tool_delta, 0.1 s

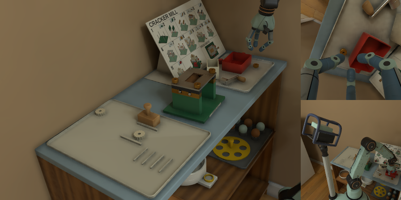R 398 595 1358, -15 98 11, -77 -18 61, 29, tips 0 -22 147, 19 11 146, -19 12 146. Base. Camera 713, -5 52 86, 100 9 0

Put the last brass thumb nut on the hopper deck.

R476492534499499501501i499500500m500500500 B500500500
